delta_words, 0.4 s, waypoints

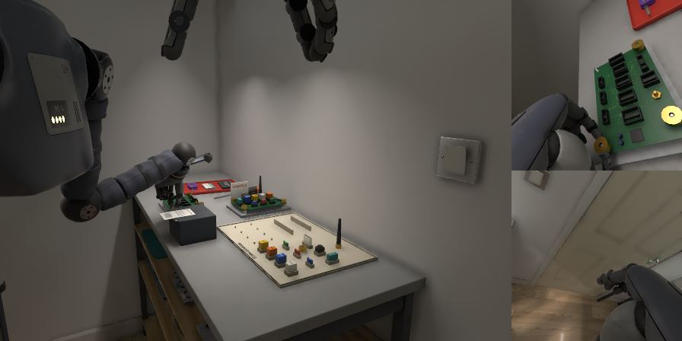R -9 -39 304, 0 100 0, 100 0 6, 96, tips 15 -12 123, 21 106 124, 4 106 125, -13 107 122, -28 104 102. L -277 371 1123, 0 100 0, 68 0 -73, 9, tips 15 -29 124, 16 -62 124, 6 -44 72, -10 -40 64, -21 -39 57. Base. Camera 414, 0 21 98, 100 0 0

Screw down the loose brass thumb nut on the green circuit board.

R right 0 L left 1 up 1 away 2 cw 37 close 9t501487497i501509498m500500495r500500495l501499497 B500500500
